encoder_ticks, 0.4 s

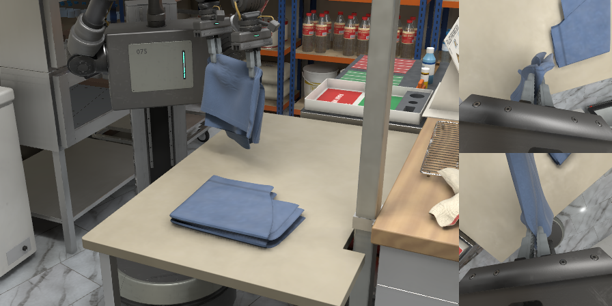R joints 153 -16 -97 89 -59 49 6, 340 149 1135, 16 7 -98, 37 -93 0, 7. L joints 148 19 -127 94 -74 44 -3, 524 224 1134, 13 5 -99, 38 -93 0, 7. Torso joints 617. Base. Camera 2185 -218 1628, -90 20 -40, 22 98 -1
3785,1867,950,3057,1374,2611,2122,7,3727,2262,604,3120,1207,2546,2013,7,617,0,0,2048

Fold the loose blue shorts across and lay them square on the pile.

3787,1867,951,3057,1373,2612,2123,5,3728,2263,605,3123,1208,2544,2014,5,617,0,0,1913
